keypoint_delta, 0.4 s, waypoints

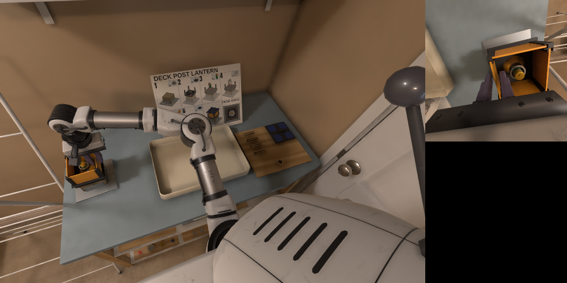R -371 664 382, 1 100 1, -91 1 -42, 18. Base. Camera 789, 7 80 60, 100 -9 0

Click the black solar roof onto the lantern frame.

R524452510521499506481500488 B500500500
